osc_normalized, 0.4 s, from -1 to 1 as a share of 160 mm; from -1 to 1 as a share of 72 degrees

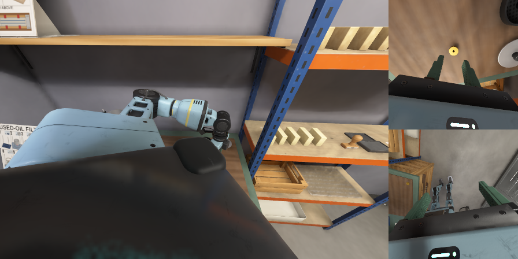R 432 -259 483, 0 -1 -100, 0 -100 1, 110. L 381 420 87, 0 -2 -100, 89 46 -1, 42. Base. Head 64 38. Camera 87 78 597, 34 71 -62, 90 -44 0

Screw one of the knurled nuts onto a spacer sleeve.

[0.000, 0.000, 0.000, 0.000, 0.000, 0.000, -1.00, 0.000, 0.002, -0.014, 0.000, 0.000, 0.000, 0.23, 0.000, 0.000, 0.000, 0.000, 0.000]
